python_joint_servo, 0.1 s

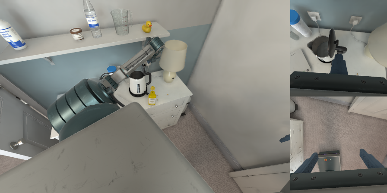R joints 48 0 68 0 -116 0, 725 -239 1084, 0 0 -100, 0 -100 0, 110. L joints 21 49 97 18 -106 68, 549 640 1134, 14 51 -85, 96 -27 0, 0. Torso joints 916. Camera 100 64 1621, 37 51 -78, 81 -58 0
right.servo_j([0.837, 0.001, 1.185, 0.001, -2.019, 0.000])
right.gripper.move(0.110)
left.servo_j([0.363, 0.855, 1.692, 0.318, -1.852, 1.192])
left.gripper.move(0.000)
torso.move(0.916)

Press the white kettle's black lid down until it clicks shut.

right.servo_j([0.837, 0.000, 1.184, 0.000, -2.019, 0.000])
left.servo_j([0.335, 0.858, 1.660, 0.320, -1.798, 1.196])
